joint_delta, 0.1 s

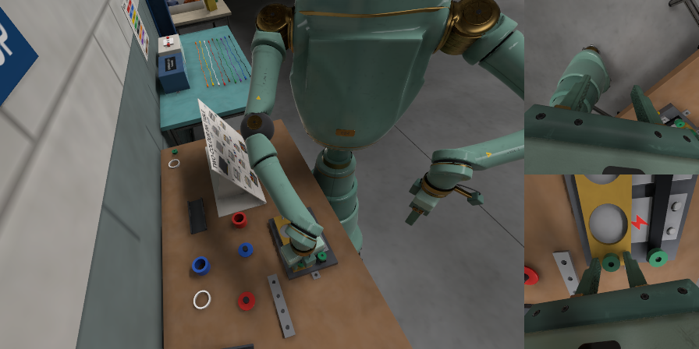R joints 64 5 -93 44 96 -79 -153, 518 -86 55, 0 0 -100, -62 79 0, 37. L joints 54 53 -82 118 90 -98 153, 337 225 142, -1 0 -100, 84 -54 0, 66. Torso joints 510. Base. Camera 802 -66 806, -61 -23 -76, -24 97 -10

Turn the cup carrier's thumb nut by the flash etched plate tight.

R499499501497500501495500 B500500500
